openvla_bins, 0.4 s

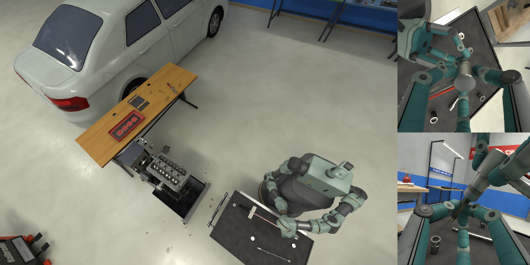R 698 784 1258, -7 67 -74, -92 25 31, 4, tips 0 -15 146, 0 4 144, -9 4 143. L 664 741 1211, 47 65 60, 68 17 -72, 23, tips 0 23 145, 17 -11 146, -13 -9 145. Base. Camera 2515, -9 -49 -87

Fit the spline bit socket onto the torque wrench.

130 132 131 128 128 128 64 128 128 128 128 128 128 128 128 128 128 128 128 128 128 128 37 128 128 128 128 128 128 128 128 128 128 128 128
